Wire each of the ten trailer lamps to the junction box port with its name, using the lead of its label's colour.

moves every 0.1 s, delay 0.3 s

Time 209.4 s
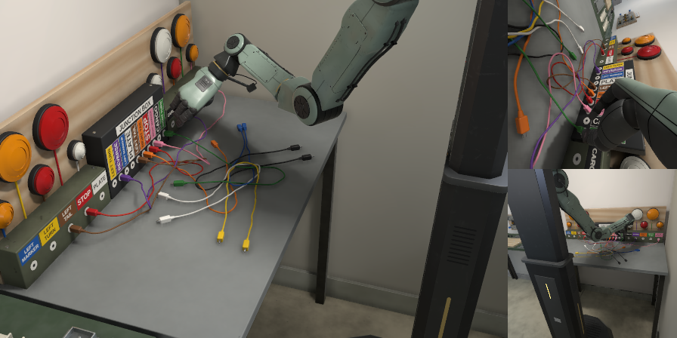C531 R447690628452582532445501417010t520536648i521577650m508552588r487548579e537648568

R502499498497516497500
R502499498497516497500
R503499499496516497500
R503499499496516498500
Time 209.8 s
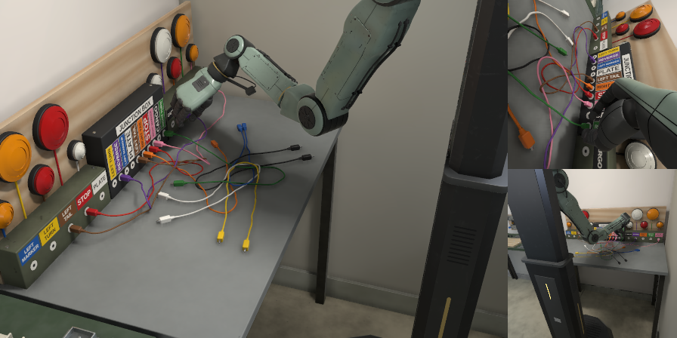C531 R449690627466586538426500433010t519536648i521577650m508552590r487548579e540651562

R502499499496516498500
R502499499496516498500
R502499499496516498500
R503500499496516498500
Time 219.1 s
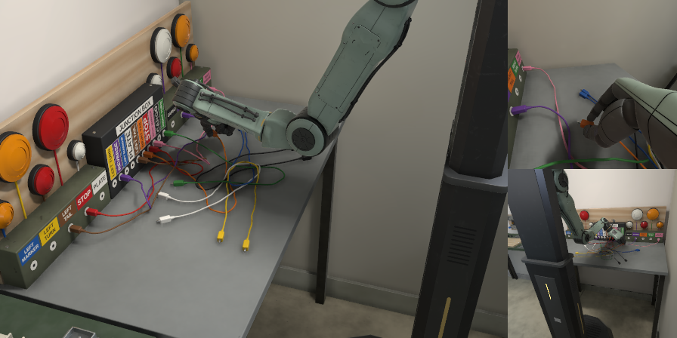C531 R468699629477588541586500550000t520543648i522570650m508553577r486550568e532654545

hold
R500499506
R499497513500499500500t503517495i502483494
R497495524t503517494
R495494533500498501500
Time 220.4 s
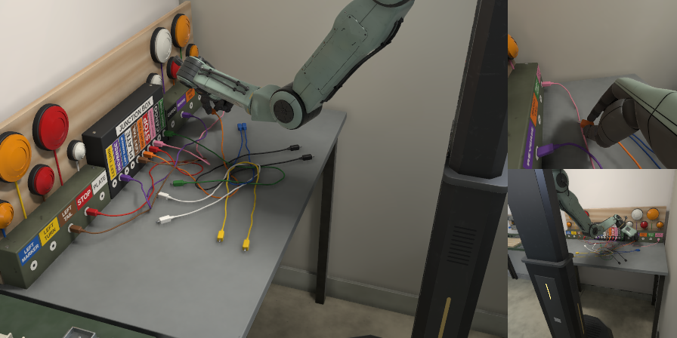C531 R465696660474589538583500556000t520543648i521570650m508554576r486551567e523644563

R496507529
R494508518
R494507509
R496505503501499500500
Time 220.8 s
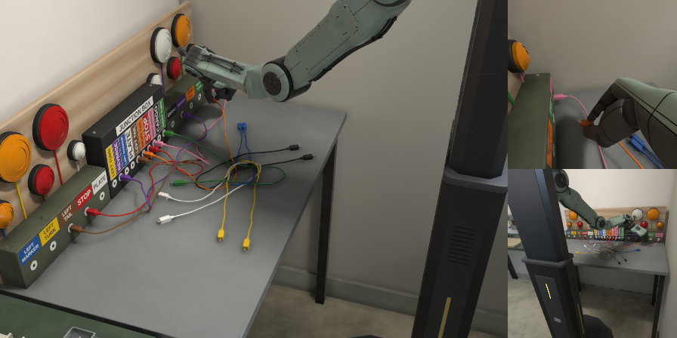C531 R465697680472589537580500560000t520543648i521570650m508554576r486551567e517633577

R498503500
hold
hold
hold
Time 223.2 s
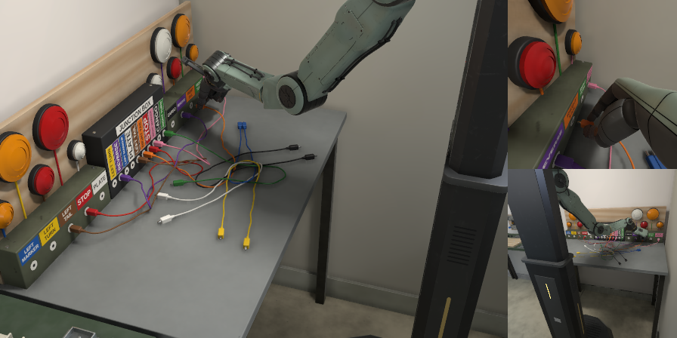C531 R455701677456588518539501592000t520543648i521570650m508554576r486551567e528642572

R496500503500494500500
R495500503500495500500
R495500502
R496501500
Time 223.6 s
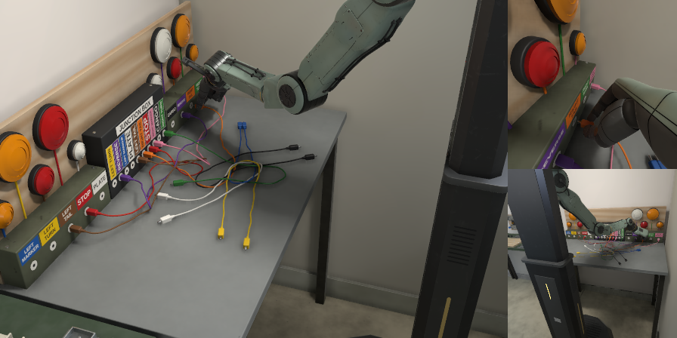C531 R454701677456588516534500594000t520543648i521570650m508554576r486551567e528642573

R495500500
R495500500
R496500500
R496501500
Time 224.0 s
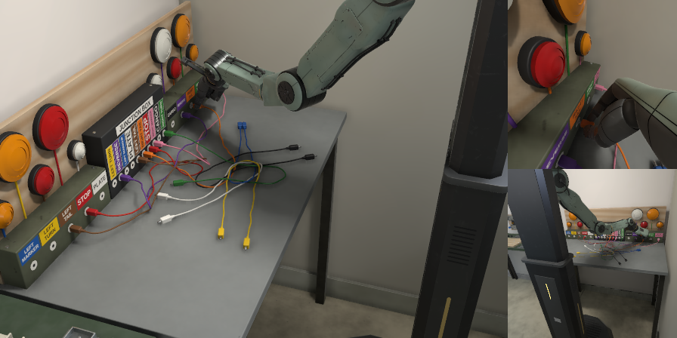C531 R453701678455588514531500595000t519543648i521570650m508554576r486551567e527640574

hold
hold
hold
hold
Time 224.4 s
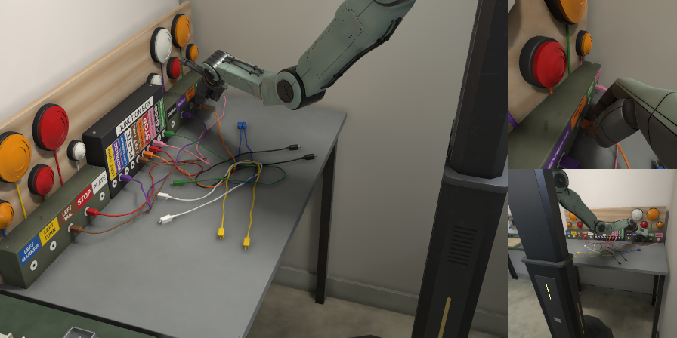C531 R452701678455588515531500595000t519543648i521570650m508554576r486551567e526640575

R496500500t504519493i503480492
R495500500i504479492
Rt505520493
R494501499
R493501499
R492501499
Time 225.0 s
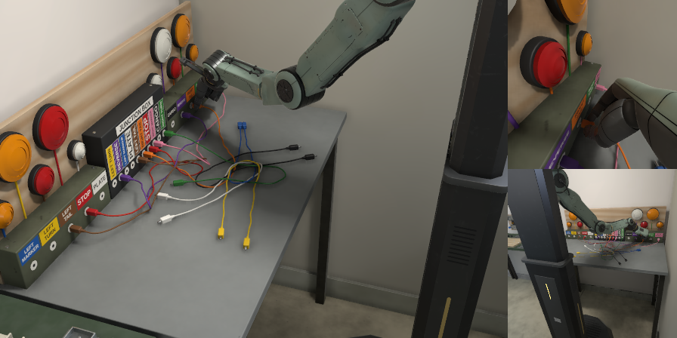C531 R452701678455588515531500595000t519543648i521570650m508554576r486551567e526640575

R492501499
R491501499
R491501500
R491501499
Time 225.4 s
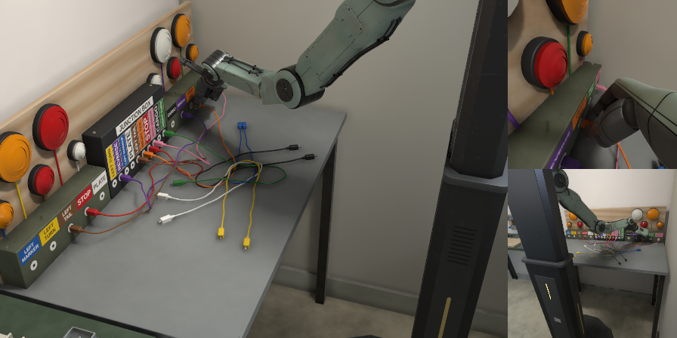C531 R452701678456588515531500595000t519544648i522570650m508554576r486551567e526639575

R491501499
R491501499
hold
hold
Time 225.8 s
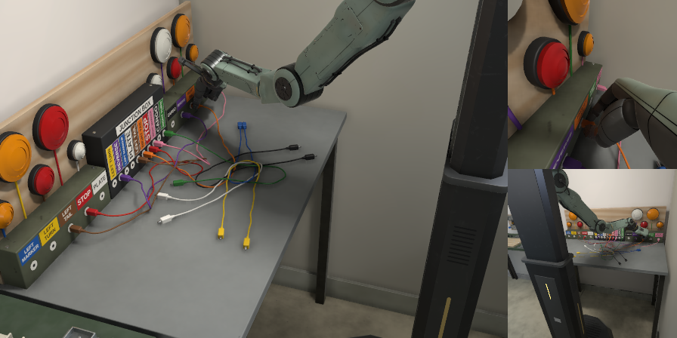C531 R451701679456588515531500595000t519544648i522570650m508554576r486551567e525639575

R493501499501500502500
R494501499501501504500
R494502498501502504500
R492502497501503503500
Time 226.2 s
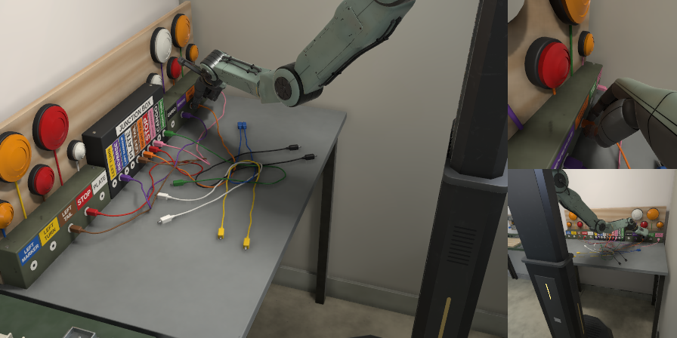C531 R451701679456588515531500595000t519544648i522570650m508554576r486551567e525638575

R490500498499502498500
R489499499498500493500
R489499500498497493500t506519493
R490499500498494496500t503519493
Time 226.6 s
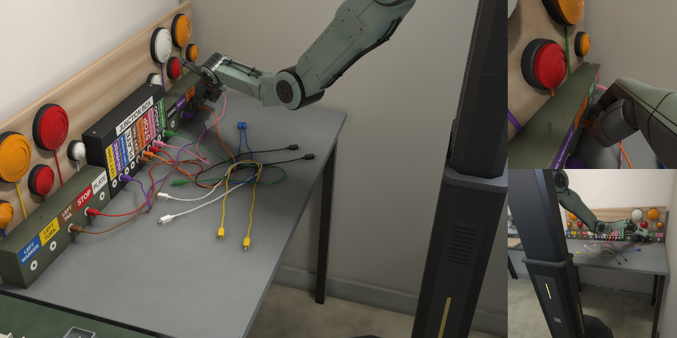C531 R451701678453586518535500594000t519544648i522571650m508554576r486551567e525640574

R492500501500492501500
R493500501501493505500
R493501499501498505500
R492501499501502503500
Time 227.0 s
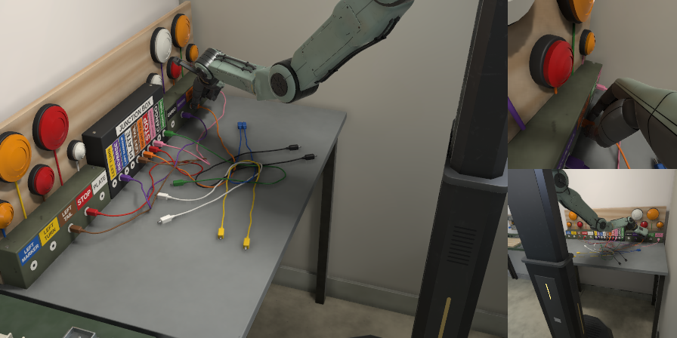C531 R450701678460591514533500595000t519544648i522571650m508554576r486551567e522636577

R491500499501502502500
hold
hold
R497500499
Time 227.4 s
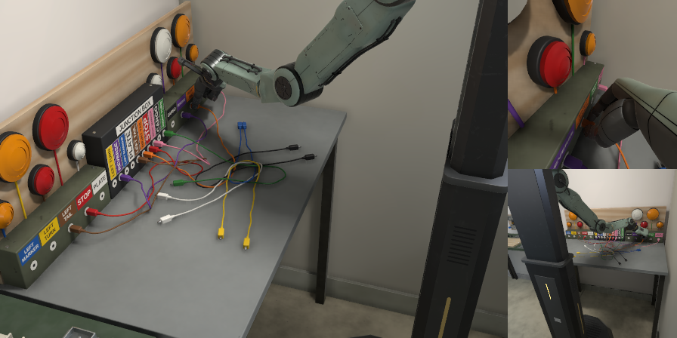C531 R450701678456589514530500595000t519544648i522571650m508554576r486551567e525638576

R501500499t502514496i502485495
R501499499t500505499i500495499
Rt499500500i500501500
R500498499
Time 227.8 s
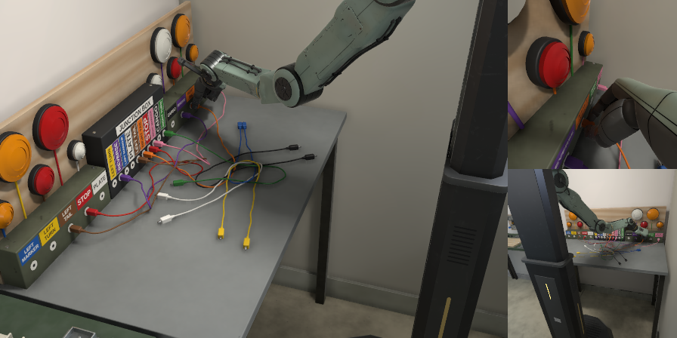C531 R451701678455588515531500595000t519544648i522571650m508554576r486551567e525639575

R500497500t499499499i500500499
R502495500i500500499
R503493500t500499500
R503493498t500498500m500500502r500499502
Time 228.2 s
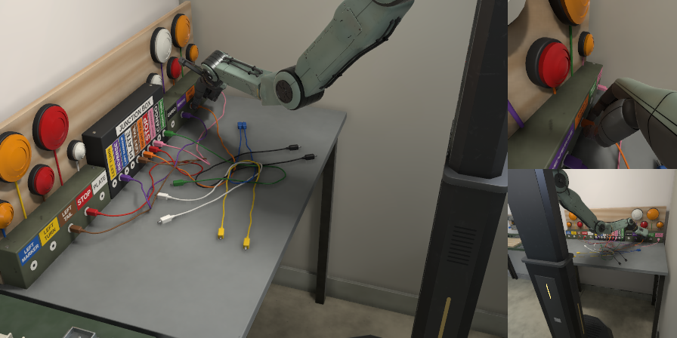C531 R451701678455588515530500595002t519543648i522573650m508554576r486551567e526640574

R504492498t500495501i499503501r500498506
R511490496t501494501i499504501m500499508r500497508
R518486494499499499500m500499505r500498508
R525486489499498496500m500499508r500499506
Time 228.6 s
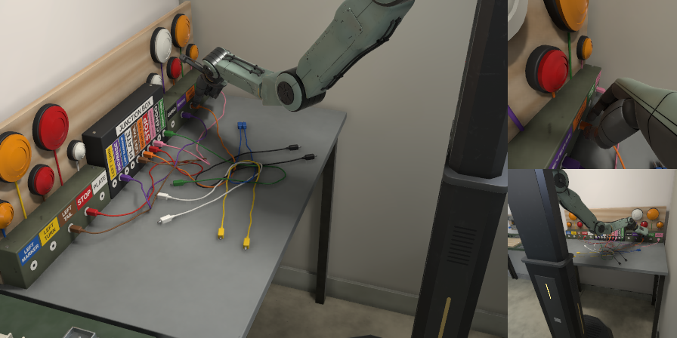C531 R452698678455588515530500595003t518541648i522573649m508554576r486551567e527641574

R529488486498497493500m500500506r500500504
R529494483497496490500m500500506
R528498482497494488500
R527501481497493486500m500500502r500500501
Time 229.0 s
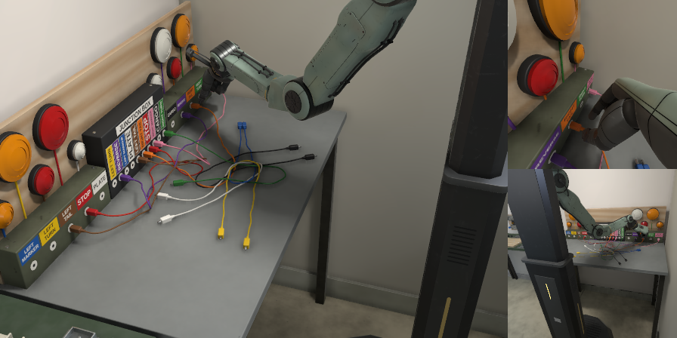C531 R459693675457589514529500596010t519536649i521577651m508553583r487548577e532646569

R526502481497493485500
R526502480498493484500
R526502479498493484500
R526502479498493484500
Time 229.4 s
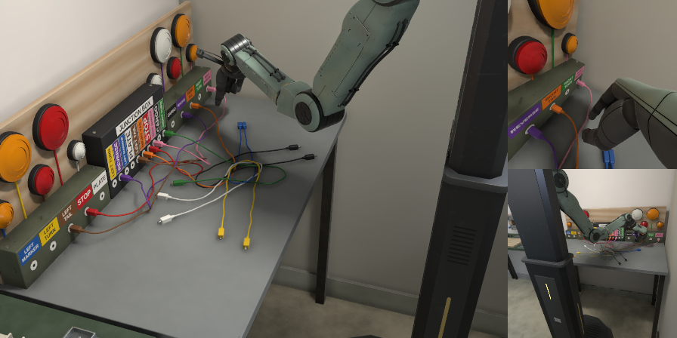C531 R472691666472596507521499598010t519536649i521577651m508552589r487548579e538650564

R526501480498493485500
R526502480499493485500
R526502480499493484500
R526502479500493484500
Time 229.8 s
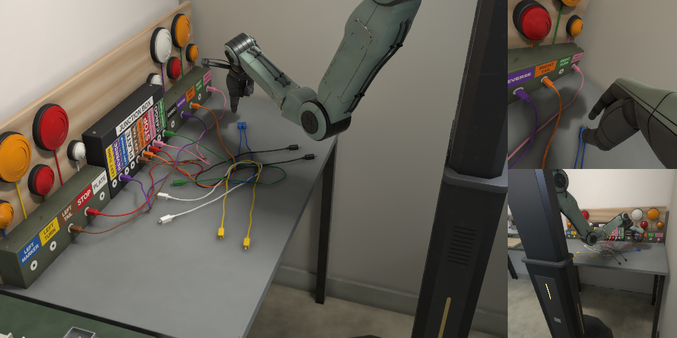C531 R484692657494600502511499599010t519535649i521577651m508552589r487548580e541653559

R526502479500493484500
R526502479500494485500
R526502479501494485500
R526504479502493485500
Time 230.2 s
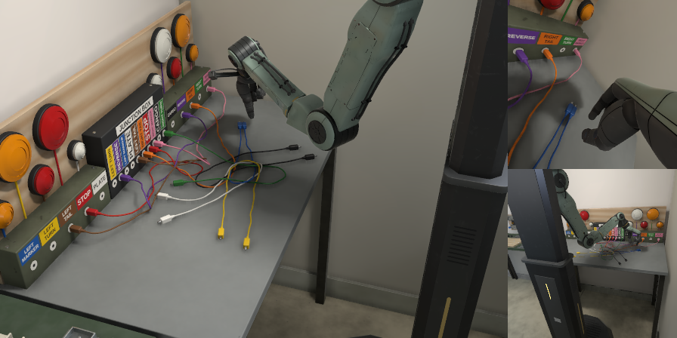C531 R497693647516599501500499600010t519535649i521577651m508552589r487548580e545656552

R526505479502493484500
R526506478502494484500
R526508479502494486500
R524509481502494487500
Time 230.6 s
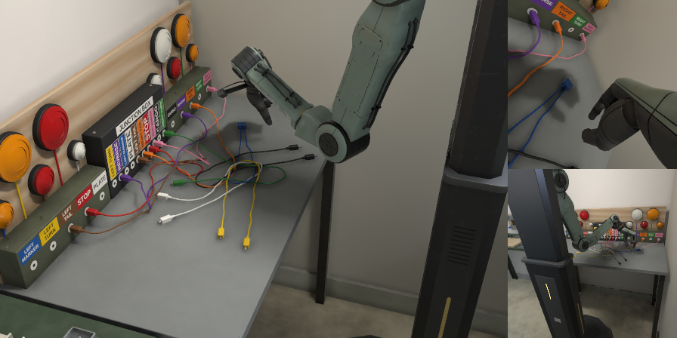C531 R509693638537593505490499599010t519535649i521577651m508552589r487548580e551659543

R520507484502495489500
R514505488502497492500
R508504493501498495500
R504502497
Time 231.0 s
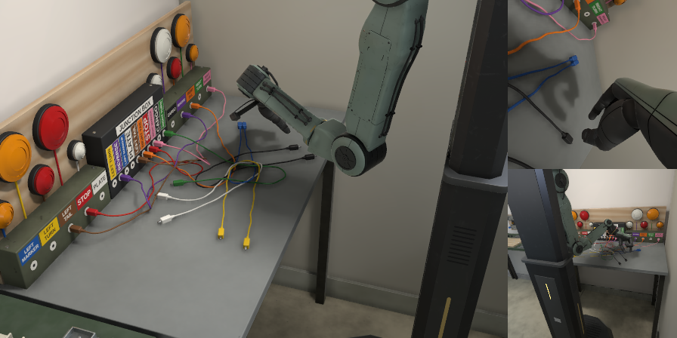C531 R520696629556582512480499598010t519535649i521577651m508552589r487548580e559662534

R501501499500500499500
R500500500
hold
hold
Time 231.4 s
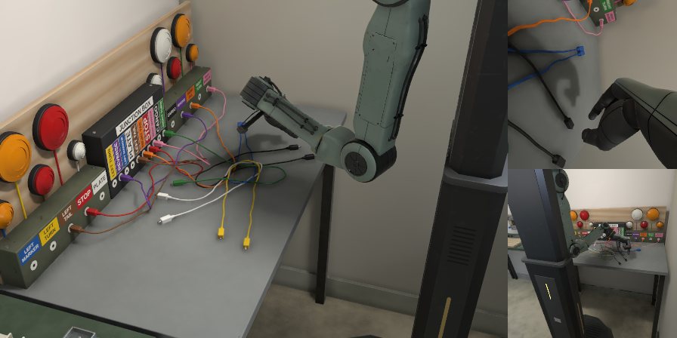C531 R525697625562577515476500597010t519535649i521577651m508552589r487548580e563662530

R500505500
R499511500
R499517499500501500500
R499521499
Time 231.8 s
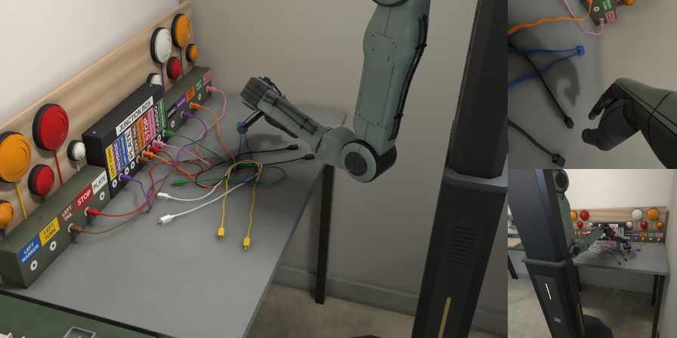C531 R525698625562577515476499597010t519535649i521577651m508552589r487548580e563662530

R499519500500501500500
R499515500
R500509499
R500505499
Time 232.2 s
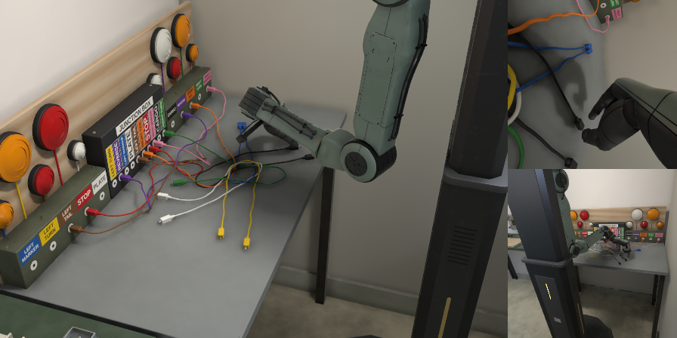C531 R525705625563577515478500597010t519535649i521577651m508552589r487548580e563662530

R500502500
hold
hold
R500500500t500502500i500497500
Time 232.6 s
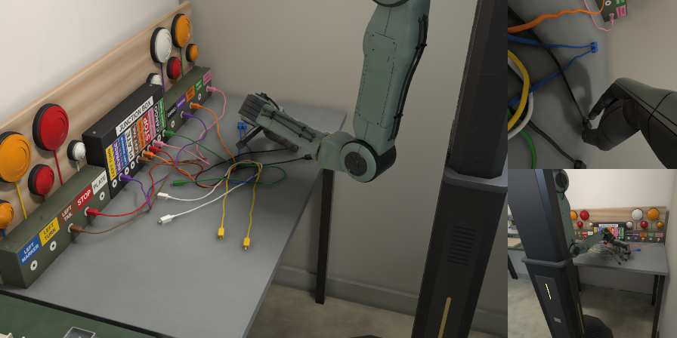C531 R524709624563577514478500598010t519535649i521577651m508552589r487548580e562662530

Rt500505500i500494500
Ri500493500
R500501500t500505500i501493500
Rt500504500i501493500
R500500500t500501500i500497499
Rt501507498i501491497m500500498r500500499
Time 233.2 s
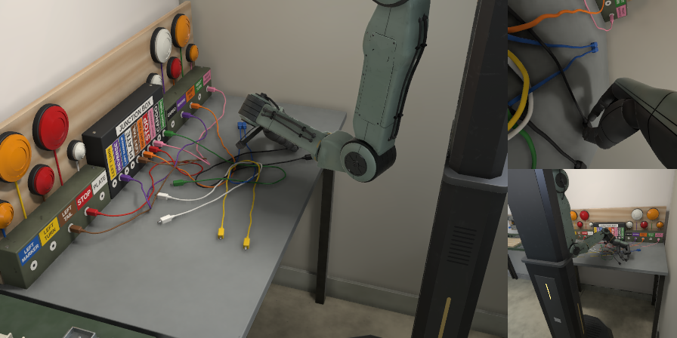C531 R524709625563577514478500598004t519539649i521572651m508552589r487548580e562662530

Rt502514495i503485494m500499496r500500496
Rt502518494i503482493
Rm500500496r500500496
Rt502518494i503482493m500500496r500500497
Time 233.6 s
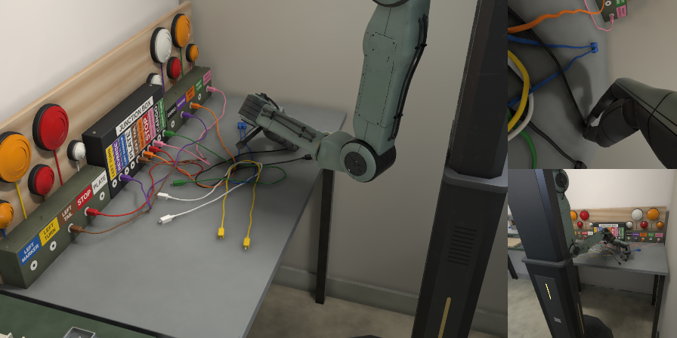C531 R524709625563577514478500598002t519540649i521569651m508552589r487548580e562662530

R500501500m500500496r500500497
R500500500m500500496r500501497
R500497500t503518494m500500496r500501497
R500493500
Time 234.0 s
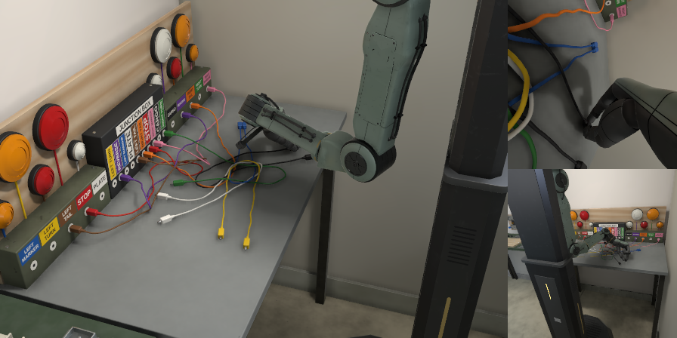C531 R524709625563577514478500598000t519541648i522568650m508552584r487548574e562662530

R500488500m500500497r500501497
R500484500
R500486500m500501498r500501498
R500490500
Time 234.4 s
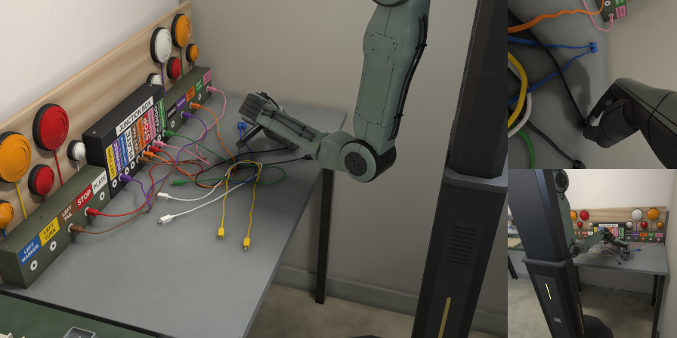C531 R524708625563577514478500598000t519541648i522568650m508552579r487549571e562662530

Rm500502499r500502499
hold
hold
R499499501500498500500
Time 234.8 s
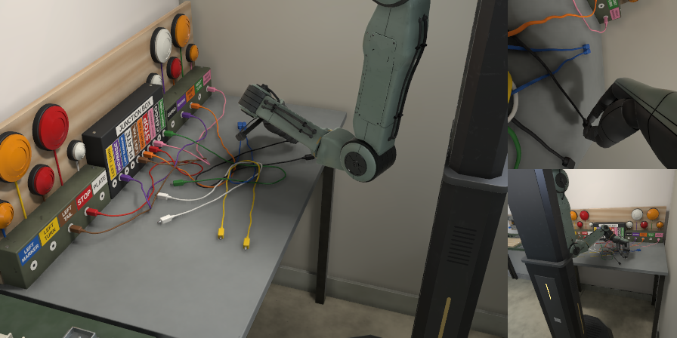C531 R524702625562577515478500598000t519541648i522568650m508553577r486550568e562662530

R497498502500495500500t504519494
R495497503500491500500
R493496505500488500500
R491495507500484500500
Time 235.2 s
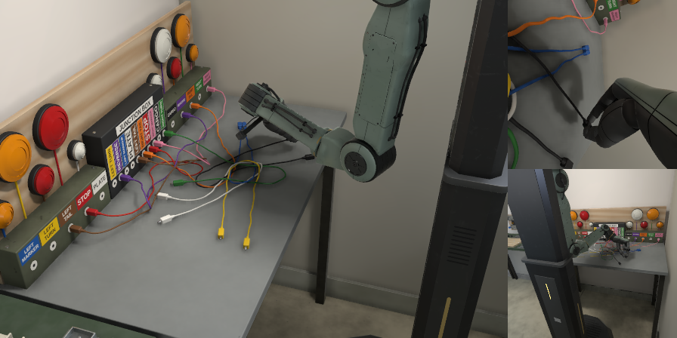C531 R524702625562577516476500597001t519541648i522568650m508554576r486552568e562662530

R490494509500482500500
R490495508500481500500
R490495508500481500500
R490494509500481500500
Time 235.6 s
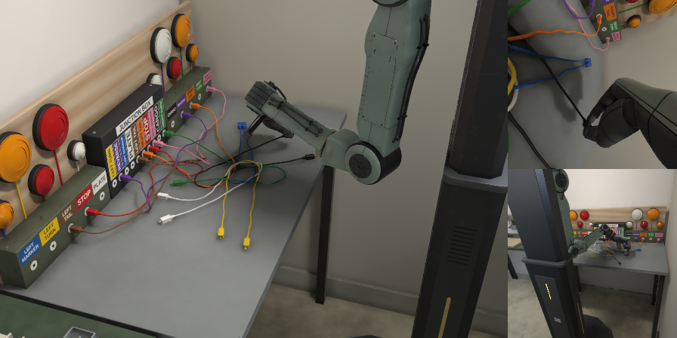C531 R520700628558577528456500590001t519541648i522568650m508554576r486552568e565662528

R490494509500481501500
R491494509500482501500
R491494509500482500500
R489494508500481500500
